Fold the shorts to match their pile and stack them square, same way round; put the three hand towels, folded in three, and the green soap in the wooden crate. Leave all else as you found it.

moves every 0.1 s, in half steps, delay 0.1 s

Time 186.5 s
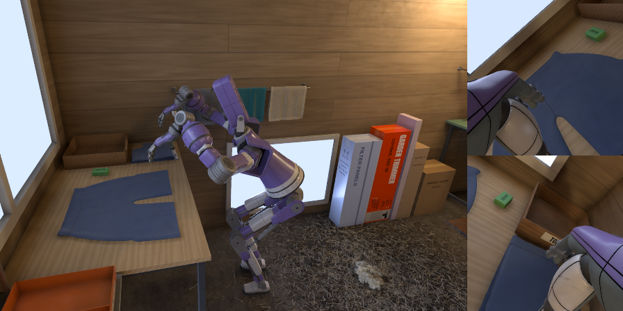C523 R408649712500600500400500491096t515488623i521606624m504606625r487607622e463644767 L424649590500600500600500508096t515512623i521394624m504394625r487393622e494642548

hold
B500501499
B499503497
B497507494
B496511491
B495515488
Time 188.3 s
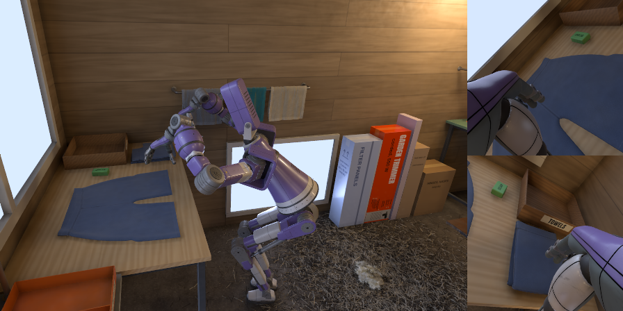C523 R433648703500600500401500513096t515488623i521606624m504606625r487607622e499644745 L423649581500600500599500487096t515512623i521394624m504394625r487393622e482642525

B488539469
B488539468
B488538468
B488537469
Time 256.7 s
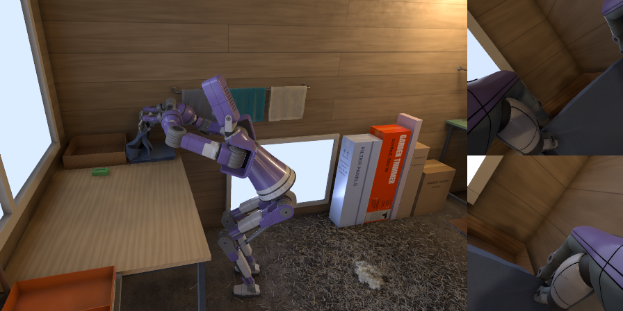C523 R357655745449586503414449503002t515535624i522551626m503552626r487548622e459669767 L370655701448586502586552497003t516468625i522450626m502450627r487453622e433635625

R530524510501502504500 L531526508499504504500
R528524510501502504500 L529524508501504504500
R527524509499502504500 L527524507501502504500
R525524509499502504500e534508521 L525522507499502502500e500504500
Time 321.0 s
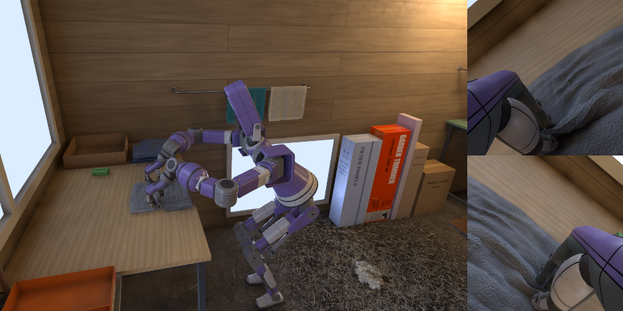C523 R402699617500600500404500472008t515529625i521554626m504551626r487547622e449659696 L415699570500600500596500528004t515469625i521450625m504450626r488452622e499660531

Ri500494498m500496499 Lt504463484i498519491m501508495
Rt501519495i499492497m501496498 Lt505461482i497521490m501510495
Rt503531489i498487494m501494496 Lm501510494
Rt504540483i498484491m501491494
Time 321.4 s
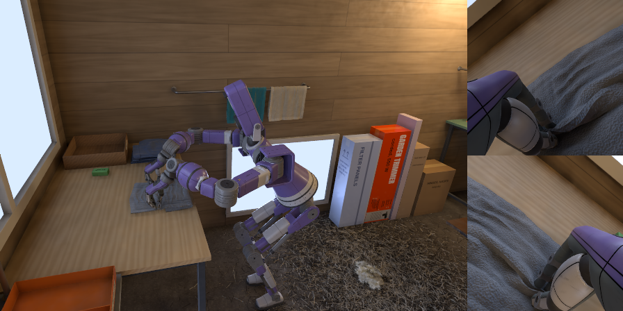C523 R401699617500600500404500472003t515530625i521548625m504548625r487547622e449659696 L415699570500600500596500528001t515466625i522450626m503449625r488453622e499660531

Ri499483491 Li497522489
Ri500482491 Lt504462482m501511494
Rm502490495
Rt505537483i498481491
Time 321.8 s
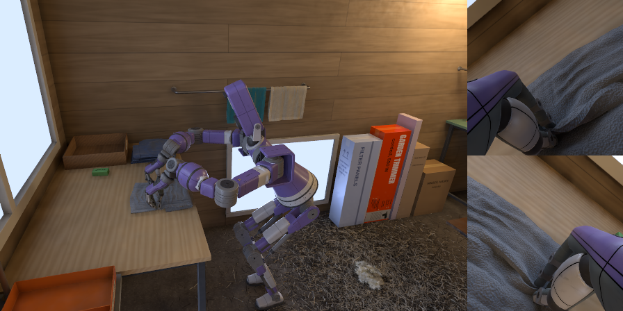C523 R402699617500600500404500472001t515533625i521549625m503548625r487547622e449659696 L415699571500600500596500528001t515465625i521449626m502449625r488453622e499660531

hold
Ri498480491m502489494 Lm503510495
hold
Rt504538482
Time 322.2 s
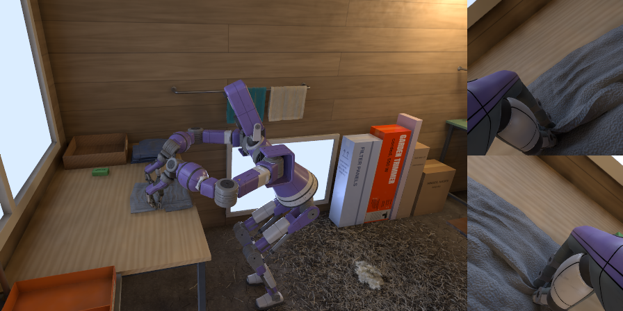C523 R401699617500600499404499472000t515532625i521548625m503547625r487547622e449659696 L415699571500600500596500527001t515465625i521449626m502449625r488453622e499660531

Rt504539482i497481490
R500508500
hold
hold
hold
hold
L498504499
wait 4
R500502500 L500500500
R500492500e503514495 L500490500e501514504
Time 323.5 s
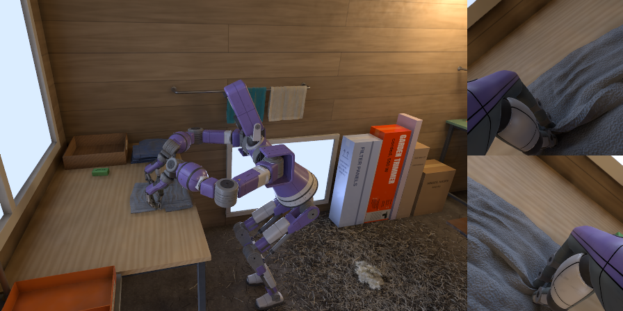C523 R401699617500600500404499472000t515533625i522548625m504547625r487547622e449659696 L415699570500600500596500528001t515465625i521449626m502449625r488453622e499659531

R500476500t504539482e507516489 L500474500499500502500e501516511
R500458500e510504486 L500458500e502504515
R500448500e510492486 L500448500e500492516
R500446500e508486486 L500446500e497486518
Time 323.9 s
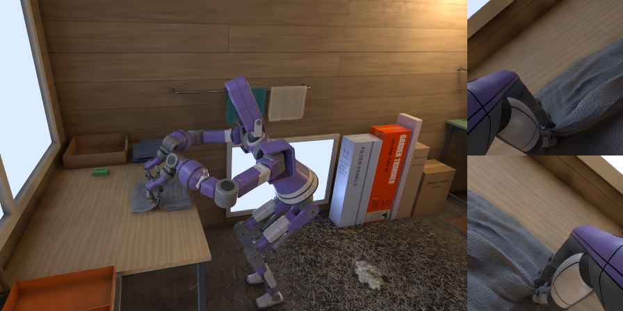C523 R401692617500600500404500472000t515533625i522548625m504547625r487547622e450661694 L415692570499600500596501528001t515465625i521449626m502449625r488453622e499661533

R500456500e507484487 L500456500e498482514
R500460500e507482489 L500460500e501480513
R500462500e509480490 L500462500e501480513
R500460500e509478490 L498460499e500478515
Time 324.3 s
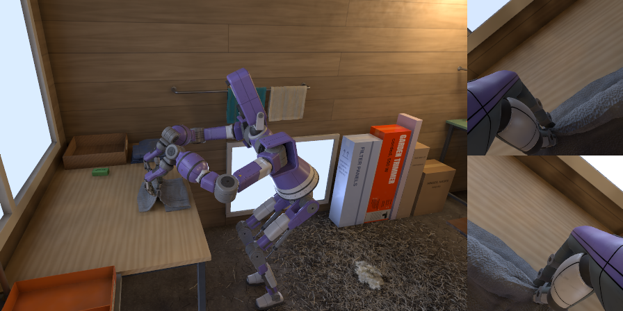C523 R401682617500600500404500472000t515533625i522548625m504547625r487547622e452657691 L415682570499600500596501528001t515465625i521449626m502449625r488453622e499657537

R501458498e509476488 L498458499e500476515
R500458500e509476488 L500458500e500476515
R500460500e509478488 L500460500e500478515
R500462500e510482484 L500462500e499482518
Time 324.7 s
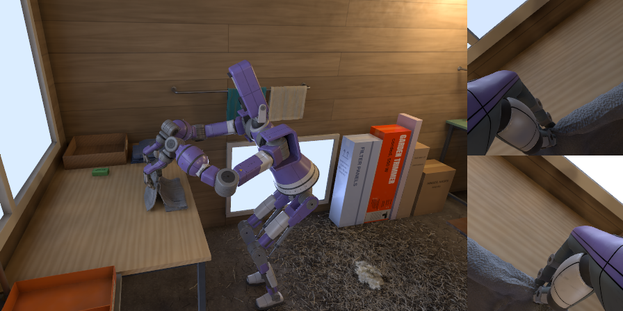C523 R401672617500600500404500472000t515533625i522548625m504547625r487547622e454652689 L415672570499600500596501528001t515465625i521449626m502449625r488453622e499652540

R500470500e512486485 L500470500e501486519
R500486500e512498485 L500486500501500498500e501496519
R498498499e509508488 L500498500e500508515
R500504500e502508492
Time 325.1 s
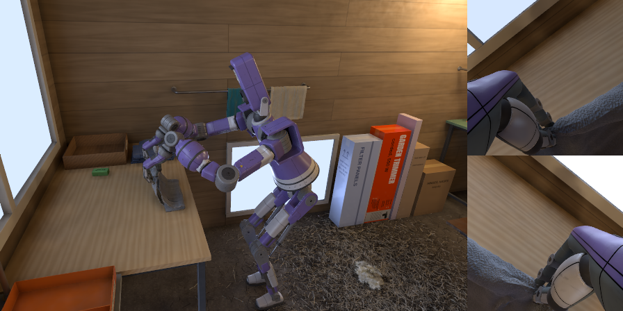C523 R401667617500600500404500472000t515533625i522548625m504547625r487547622e456649686 L415667570500600500596500528001t515465625i521449626m502449625r488453622e499649544

hold
hold
hold
hold
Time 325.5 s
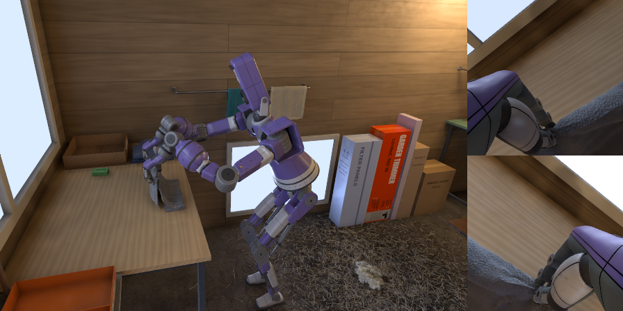C523 R401668617500600500404500472000t515533625i522548625m504547625r487547622e457651685 L415668570500600500596500527001t515465625i521449626m502449625r488453622e499650544

hold
hold
hold
R500492500 L500492500
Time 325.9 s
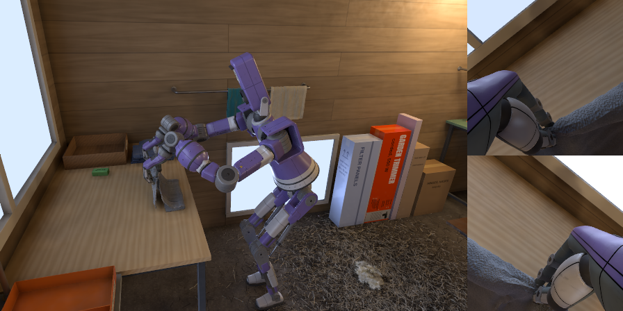C523 R401668617500600500404500472000t515533625i522548625m504547625r487547622e457651685 L415668570500600500596500528001t515465625i521449626m502449625r488453622e499650544

R500482500499500502500 L500484500499500502500
R500476500 L502478501499500504500
R500474500499500504500 L502474501499500504500
R500470500499500504500 L500470500499500504500
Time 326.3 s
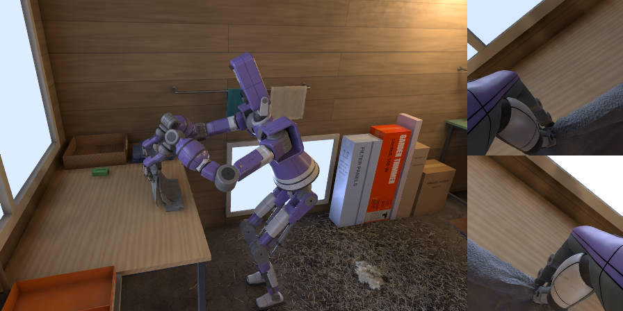C523 R401663617498600499404498472000t515533625i522549625m504547626r487547622e456649685 L415663570498600500596502528001t515465625i521449626m502449625r488453622e499649544

R499468502499500504500 L500470500499500504500
R500464500498500506500 L500466500499500504500
R500462500498500506500 L498462501499500504500
R498458499498500506500 L498458501498500506500
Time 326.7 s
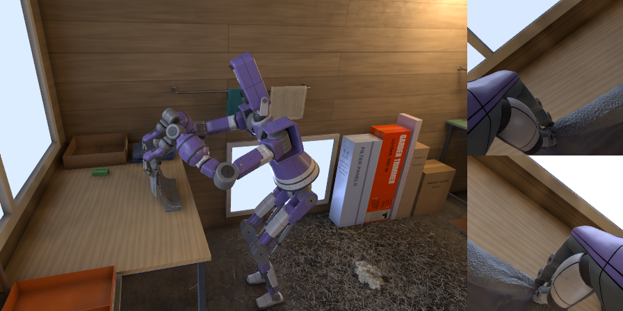C523 R401655617494600498404494472000t515533625i522549625m503548626r487547622e455646685 L414656570495600499596506527001t515465625i521449626m502449626r488453622e497646544

R498456499498500506500 L498460499498500506500
R498456501498500506500 L498458499498500508500
R498454501498500506500 L498456501498500508500
R496452501498500508500 L498452501498500508500
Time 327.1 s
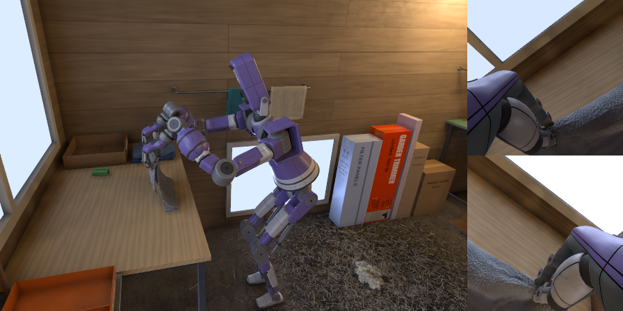C523 R400647617490599497404490472000t515534625i522549625m503548626r487547622e454642684 L414648570490599497596510527001t515464625i521449626m502449626r488453622e496643544

R496452501498500508500 L496454501497500505500
R496454501498500508500 L496454501496500507500
R496454501498500508500 L495454503498500508500
R496456501498500508500 L496456501498500508500
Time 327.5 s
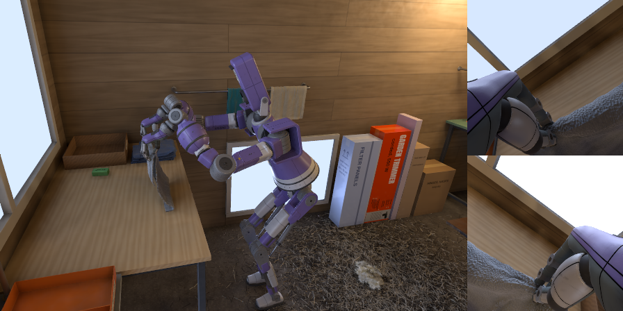C523 R399636617484599496405484473000t515534625i522549625m503548626r487547622e453637683 L413637571485599495595516527000t515464625i521448626m502449626r488453622e495638545

R494456500497500510500e497474503 L496458501498500508500
R491460504499500510500 L493458502499500510500
R488460507501500511500 L492460506501498511500
R485462510503500511500 L491462512501498511500e495478505
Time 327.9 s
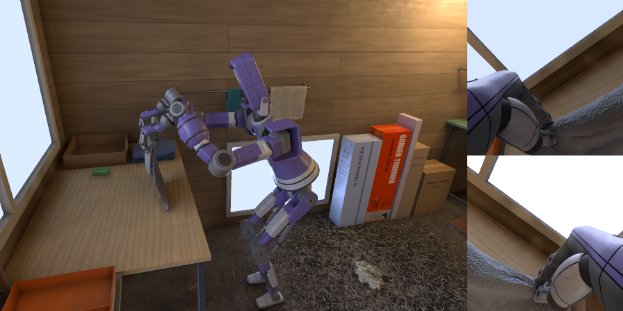C523 R397626618476597495407476473000t515534625i522549625m503548626r487547622e453631683 L411627571477597495593523528000t515464625i521448626m502449626r488453622e493633546

R483462516503498511500 L487462517499498512500
R480464520503498511500 L484464521499498512500
R475464524503500513500 L483464526501498511500
R472468528501500511500 L480466528501498511500
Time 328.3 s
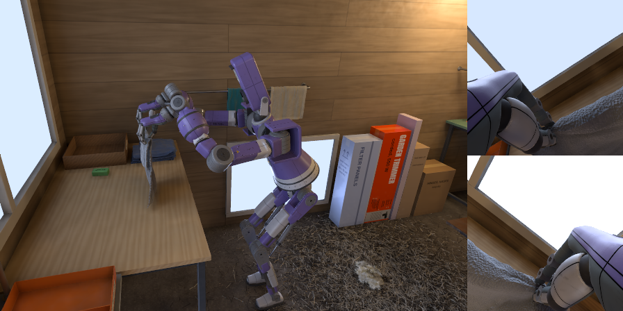C523 R393619621469595497409469471000t515534625i522549625m503548626r487547622e452628684 L408620575470595494591530529000t515464625i521448626m502449626r488453622e491629548

R471470530501500511500 L479468532501498511500
R471470532503498511500 L478470536501498511500
R468472533503498511500 L478470536499500510500
R468474533501500511500 L478476536499500510500
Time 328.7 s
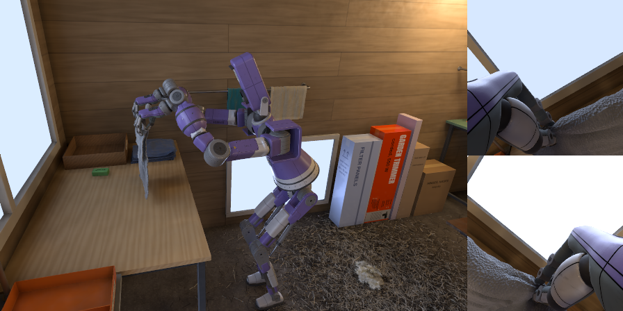C523 R386612628462592498412463470000t515535625i522550625m503548626r487547622e452625687 L403612582463593495588537530000t515463625i521448626m502449626r488453622e488625554

R468476533501500511500 L476476537501498511500
R468478533502500509500 L476478537501498511500
R468482533502500509500 L478480538500498508500
R471484530502498509500 L478482536500498508500
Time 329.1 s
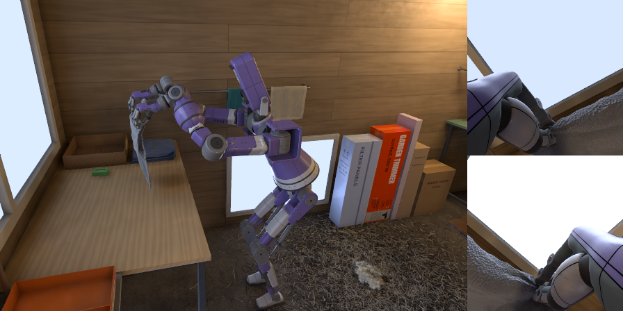C523 R379607636455589500415457469000t515535625i522550626m503548626r487547622e453623690 L397607590456590494585543531000t515463625i521447626m502449626r488453622e485622561

R471486530502498509500 L481484534500500508500
R474488528502500507500 L482488530500500506500
R477488525500500506500 L483488526500498506500
R478490521500500506500 L485490525500498506500
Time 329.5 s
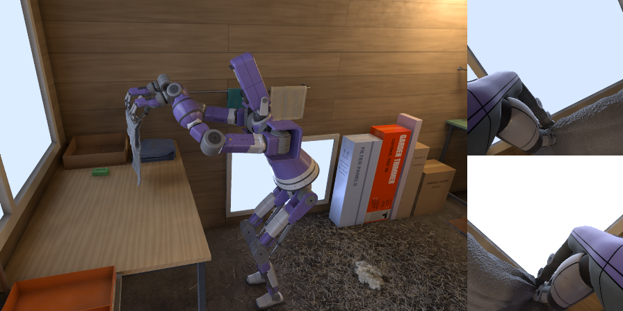C523 R372604642450587501418453468000t515535625i522550626m503549626r487547622e453622693 L393604597452588494582547532000t515463625i521447626m502449626r488453622e483619568

R480492520501500504500 L486492523501500504500
R483494518501500504500 L489492520501500504500
R488496515501500504500i496478489 L492494516
R492498508 L494496509
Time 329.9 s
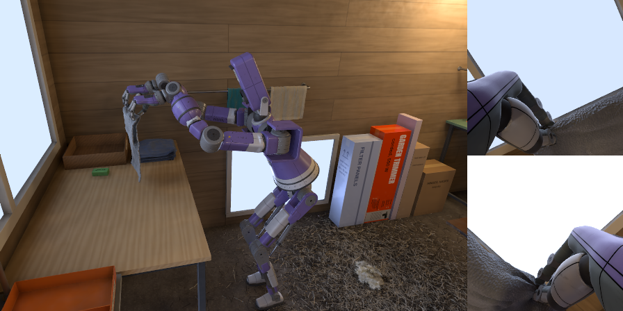C523 R368602646447585501419450468000t515535625i522550626m503549626r487547622e453621694 L390602602449586494580550533000t515463625i521447626m502449626r488453622e481618573

hold
hold
hold
hold
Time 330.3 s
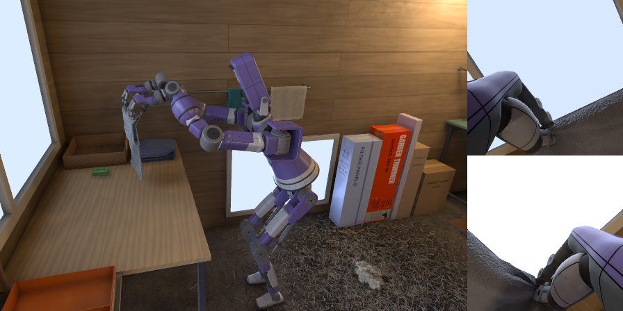C523 R367602647447585501420450468000t515535625i522550626m503549626r487547622e453621694 L389602603449586494580550533000t515463625i521447626m502449626r488453622e481617574

hold
hold
hold
hold
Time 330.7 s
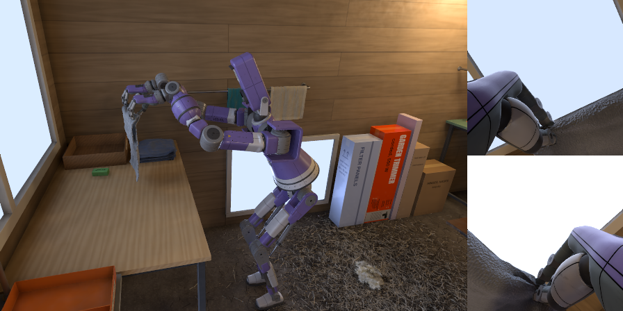C523 R367602647447585501420450468000t515535625i522550626m503549626r487547622e453621694 L389602603449586494580550533000t515463625i521447626m502449626r488453622e481617574

hold
hold
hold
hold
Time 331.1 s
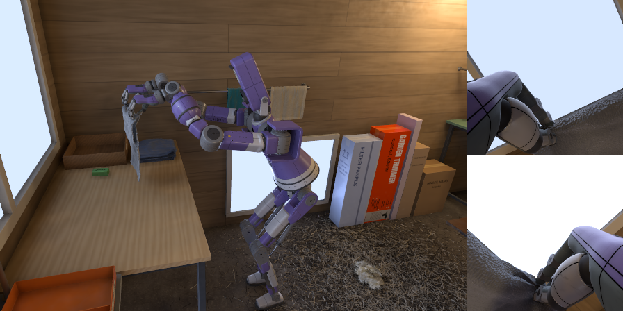C523 R367602647447585501420450468000t515535625i522550626m503549626r487547622e453621694 L389602603449586494580550533000t515463625i521447626m502449626r488453622e481617574

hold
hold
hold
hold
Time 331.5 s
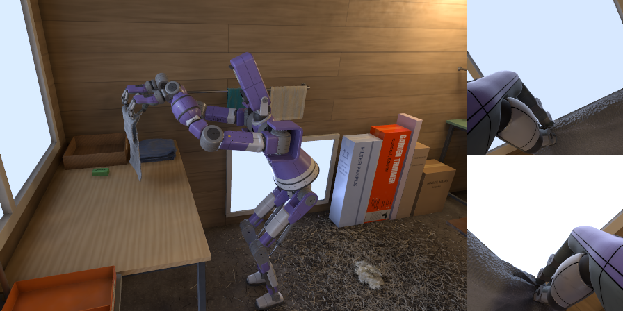C523 R367602647447585501420450468000t515535625i522550626m503549626r487547622e453621694 L389602603449586494580550533000t515463625i521447626m502449626r488453622e481617574

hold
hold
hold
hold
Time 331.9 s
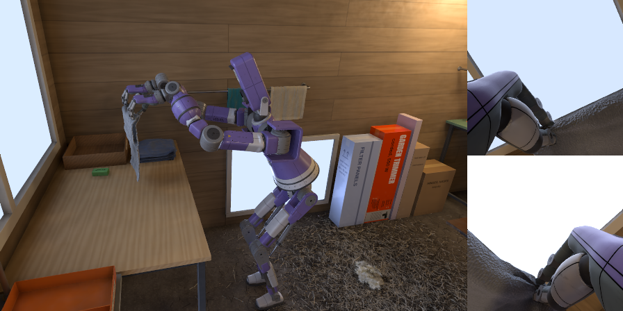C523 R367602647447585501420450468000t515535625i522550626m503549626r487547622e453621694 L389602603449586494580550533000t515463625i521447626m502449626r488453622e481617574

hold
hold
R502496501 L502496501
R502482501e498500483 L502482501499500502500e496508522
R502466501e499496465 L502468501e495512544
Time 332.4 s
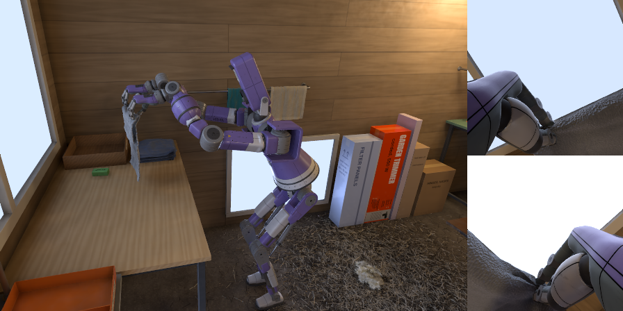C523 R367602647447585501420450468000t515535625i522550626m503549626r487547622e453621694 L389602603449586494580550533000t515463625i521447626m502449626r488453622e481617574

R502466501e502492461 L502468501e497506551
R498480499e503496466 L500480500e500506548
R496500499e501508471 L496500499e498514539
R496506499e500510484 Le498512522
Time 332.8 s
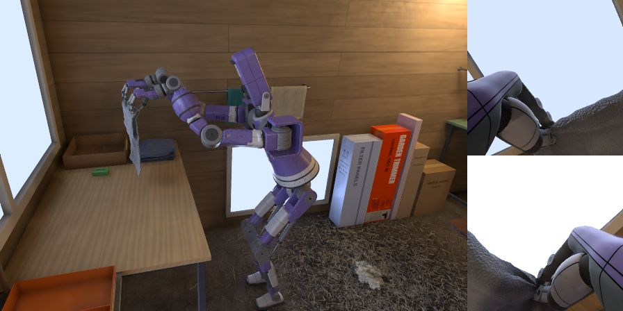C523 R368595647447585501420450468000t515535625i522550626m503549626r487547622e453619687 L390595603448585494580551532000t515463625i521447626m502449626r488453622e480618584

hold
R502496501 L502496501500500500500
L502498501
hold
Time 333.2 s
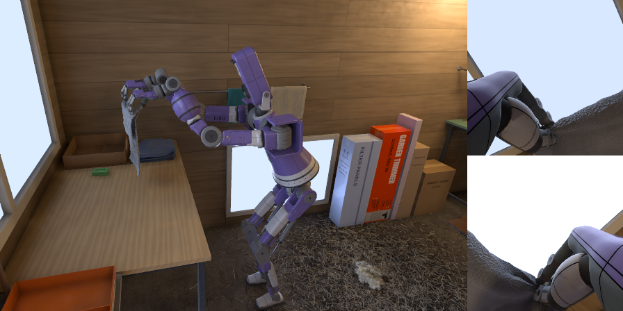C523 R367596647447585501420450468000t515535625i522550626m503549626r487547622e454621685 L389596603449586494580550533000t515463625i521447626m502449626r488453622e480620587

Re500502494
Re500510477
Re500514461
Re503514459
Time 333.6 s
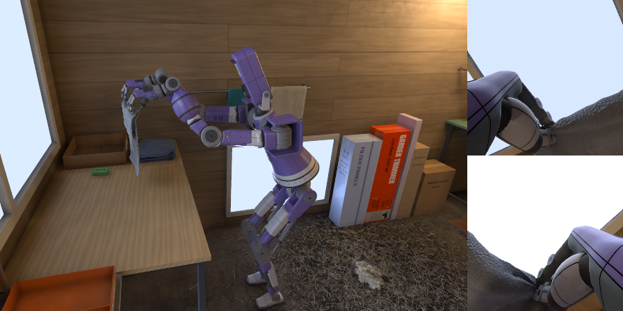C523 R367596647447585501420450468000t515535625i522550626m503549626r487547622e453622682 L389596603449586494580550533000t515463625i521447626m502449626r488453622e480620587

Re503510459
Re503508466
hold
hold
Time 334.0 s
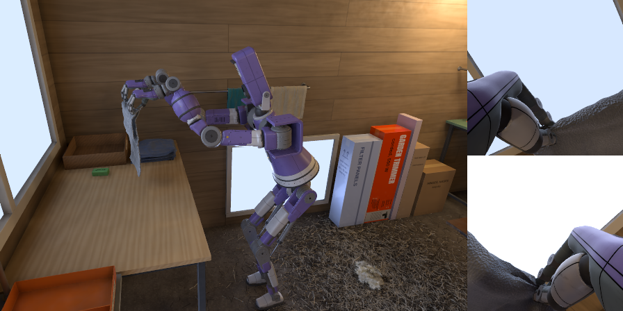C523 R367596647447585501420450467000t515535625i522550626m503549626r487547622e454624674 L389596603449586494580550533000t515463625i521447626m502449626r488453622e480620587

hold
hold
R500500500 B501499500
B504496499
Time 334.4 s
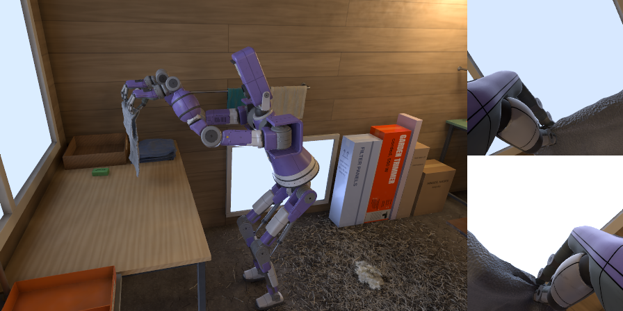C523 R367596647447585501420450468000t515535625i522550626m503549626r487547622e454624674 L389596603449586494580550533000t515463625i521447626m502449626r488453622e480620587

B508492497
B512488495
B516483494
B520479493
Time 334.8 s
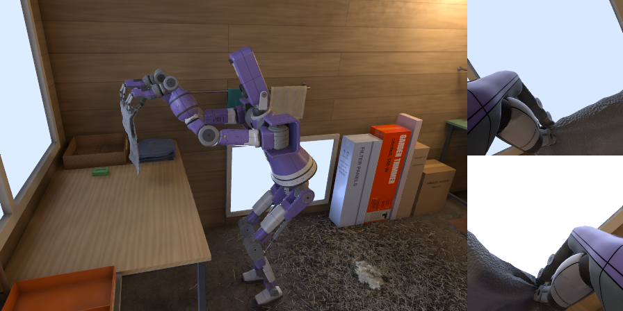C523 R364596650447585501420450468000t515535625i522550626m503549626r487547622e451624677 L385596606449586495580550532000t515463625i521447626m502449626r488453622e476620589

B523476492
B526472491
B528470490
B531468489
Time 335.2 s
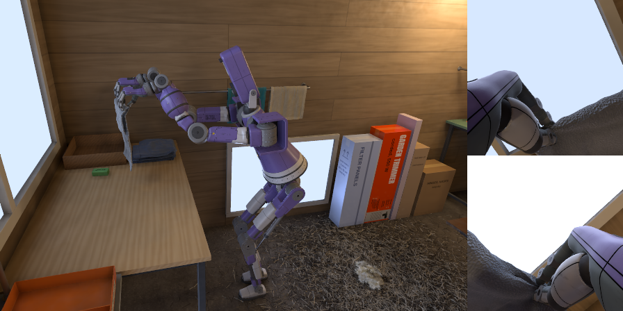C523 R350596664447585503419450470000t515535625i522550626m503549626r487547622e435624690 L370596620449586496581550530000t515463625i521447626m502449626r488453622e458620602

B533465489
B534464488
B534463488
B536462487
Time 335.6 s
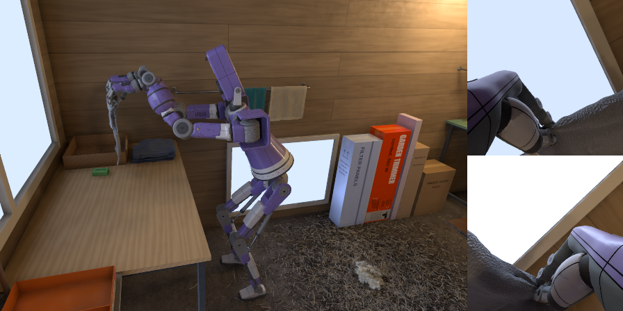C523 R334596681447585504418450473000t515535625i522550626m503549626r487547622e423624702 L353596635449586498582550527000t515463625i521447626m502449626r488453622e443620613

B536462487
B536463487
B534464488
B532466489
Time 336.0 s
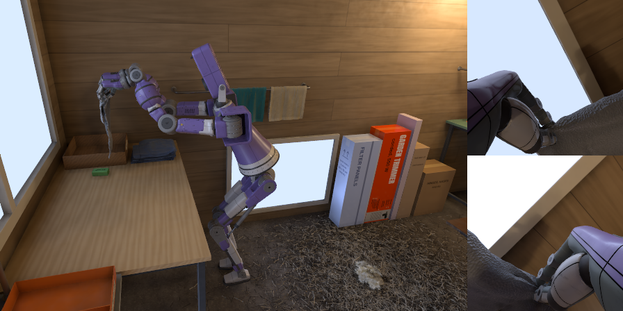C523 R314596704447585507417450477000t515535625i522550626m503549626r487547622e402624723 L331596658449586500583550523000t515463625i521447626m502449626r488453622e418620634

B531467489
B528470490
B525473491
B522477492
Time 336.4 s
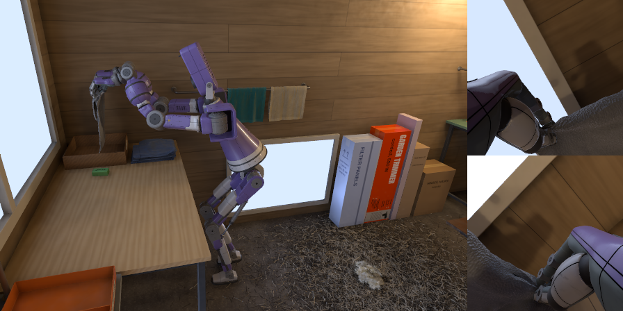C523 R301596720448585508416450479000t515535625i522550626m503549626r487547622e391624734 L317596674449586501584550521000t515463625i521447626m502449626r488453622e405620645

B519480493
B516484495
B512488496
B508492497
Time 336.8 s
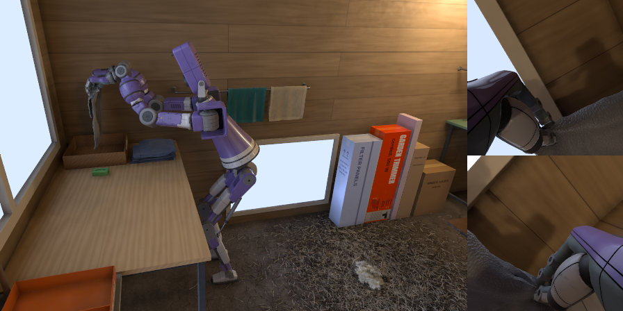C523 R292596732448585509416450481000t515535625i522550626m503549626r487547622e383624744 L307596685449586502584550519000t515463625i521447626m502449625r488453622e394620654

hold
hold
hold
hold
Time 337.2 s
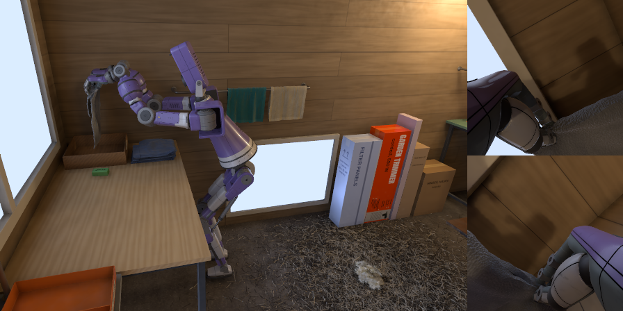C523 R290596734448585510415450481000t515535625i522550626m503549626r487547622e381624747 L305596688449586503584550519000t515463625i521447626m502449625r488453622e392620656

hold
hold
hold
hold
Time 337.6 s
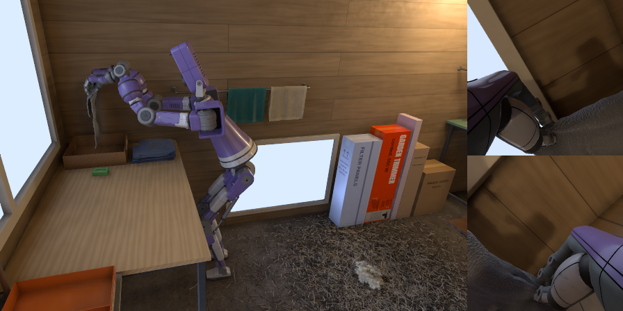C523 R290596734448585510415450481000t515535625i522550626m503549626r487547622e381624746 L305596687449586503584550519000t515463625i521447626m502449625r488453622e392620656

hold
hold
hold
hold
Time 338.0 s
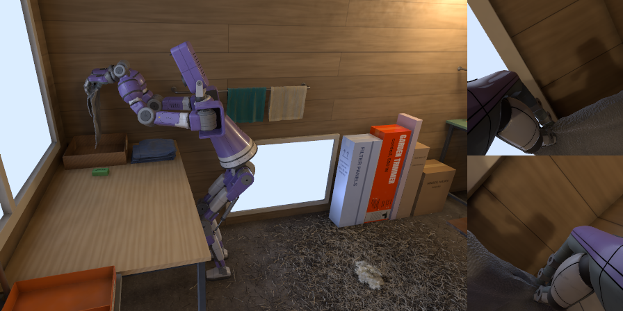C523 R291596734448585510415450481000t515535625i522550626m503549626r487547622e381624746 L305596687449586503584550519000t515463625i521447626m502449625r488453622e392620656

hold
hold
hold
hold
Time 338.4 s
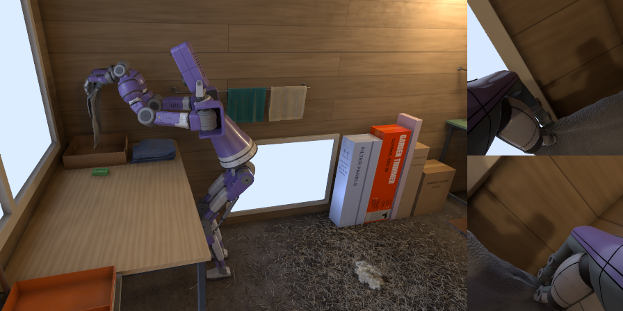C523 R291596734448585510415450481000t515535625i522550626m503549626r487547622e381624746 L305596687449586503584550519000t515463625i521447626m502449625r488453622e392620656

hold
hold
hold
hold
